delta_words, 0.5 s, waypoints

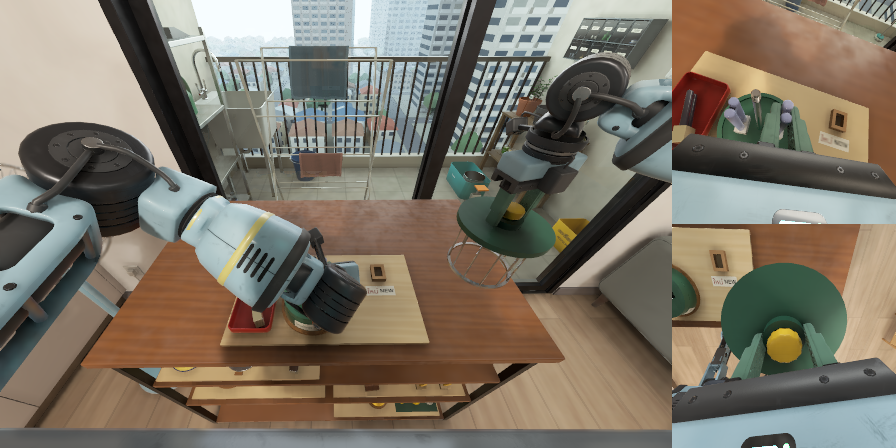R 315 279 335, 0 100 0, 97 0 26, 51. L -26 434 337, -11 64 76, 99 1 14, 11. Base. Camera 589, 0 67 75, 100 0 0

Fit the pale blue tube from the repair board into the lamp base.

R right 0 close 10 L right 1 down 13 near 1 tipleft 1 close 11 B500500500
